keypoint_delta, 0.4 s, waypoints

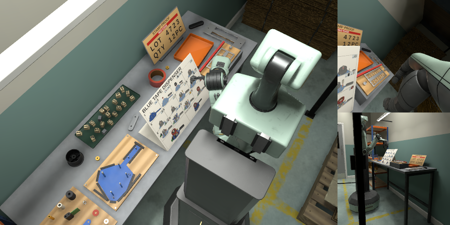R 208 1160 879, 14 95 26, 28 -29 91, 27, tips 20 23 149, 20 86 150, 8 52 89, -13 49 80. Base. Camera 2296, -2 87 50, 100 2 0

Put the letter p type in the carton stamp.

R396498474500498509487502497t500505500i500495500m500501501r500500500 B500500500
